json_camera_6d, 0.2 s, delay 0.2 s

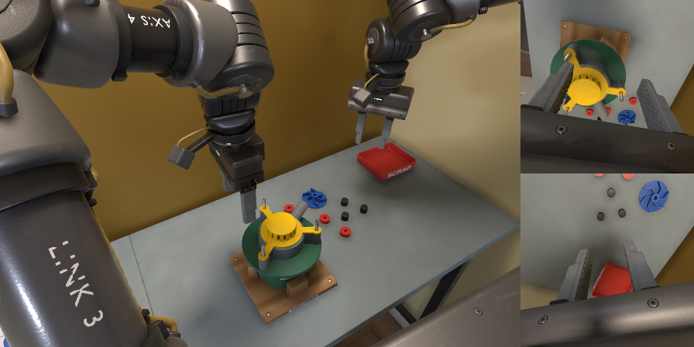R 235 -72 707, 3 76 64, -89 -27 37, 38. L -36 44 565, 3 77 64, -44 -57 70, 74. Camera 1432, -4 -76 -65
{"right": {"position": [0.235, -0.072, 0.707], "rotation": [-0.459, 0.584, -0.670, -0.888, -0.273, 0.370], "gripper": 0.038}, "left": {"position": [-0.036, 0.044, 0.565], "rotation": [-0.899, 0.305, -0.314, -0.437, -0.567, 0.698], "gripper": 0.074}}

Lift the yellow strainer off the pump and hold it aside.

{"right": {"position": [0.256, -0.097, 0.737], "rotation": [-0.510, 0.571, -0.643, -0.859, -0.304, 0.411], "gripper": 0.038}, "left": {"position": [0.035, 0.065, 0.595], "rotation": [-0.999, 0.024, 0.030, 0.007, -0.645, 0.764], "gripper": 0.074}}
